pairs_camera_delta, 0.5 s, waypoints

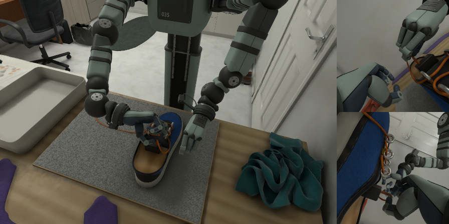R -26 82 541, 52 83 -21, 85 -49 18, 8, tips 15 25 90, 15 55 92, 5 36 62, -8 34 56. L 38 114 547, -36 90 25, 23 -18 96, 7, tips 15 -25 91, 15 -54 92, 5 -36 62, -8 -34 55. Base. Camera 582, 3 -71 -71

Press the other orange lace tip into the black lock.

R: position x=-9 y=-18 z=+2 rotation rx=+0.1 ry=+0.0 rz=+0.0 grip=-1 thumb thumb_x=+0 thumb_y=+1 thumb_z=+0 index index_x=+0 index_y=-1 index_z=+0 middle middle_x=+0 middle_y=+0 middle_z=+0 ring ring_x=+0 ring_y=+0 ring_z=+0 | L: position x=+0 y=+0 z=+0 grip=-1 thumb thumb_x=+0 thumb_y=+0 thumb_z=+0 index index_x=+1 index_y=+0 index_z=+0 middle middle_x=+0 middle_y=+0 middle_z=+0 ring ring_x=+0 ring_y=+0 ring_z=+0 | base forward=+0 left=+0 turn_left=+0.0
